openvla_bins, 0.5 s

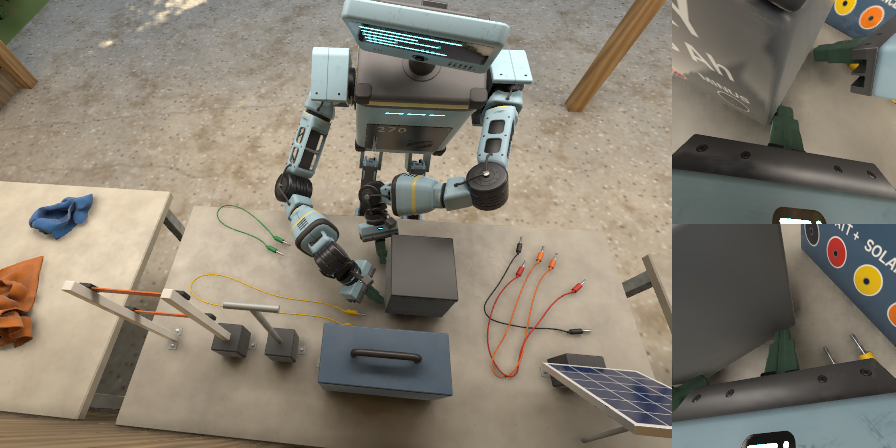R 124 219 987, 65 62 44, -44 78 -45, 0. L 144 110 1051, 16 96 24, -98 19 -10, 0. Base. Camera 997, -2 -50 -86

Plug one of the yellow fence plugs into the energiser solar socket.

138 127 125 128 128 128 1 137 128 124 128 128 128 1 128 128 128
